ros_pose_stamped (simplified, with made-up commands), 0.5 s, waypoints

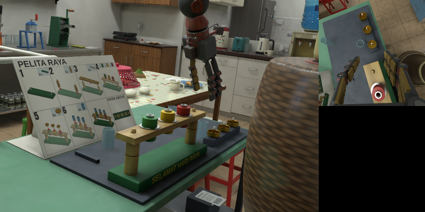R 470 -196 216, 2 -44 -90, -98 16 -10, 67. Camera -76 680 410, 62 -75 -25, -75 -65 9
pose: {position: {x: 0.4702, y: -0.1963, z: 0.2165}, orientation: {x: 0.622, y: -0.750, z: 0.180, w: 0.135}}
gripper: {position: 0.0675}

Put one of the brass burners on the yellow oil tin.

pose: {position: {x: 0.4729, y: -0.2488, z: 0.1965}, orientation: {x: 0.392, y: -0.904, z: 0.095, w: 0.141}}
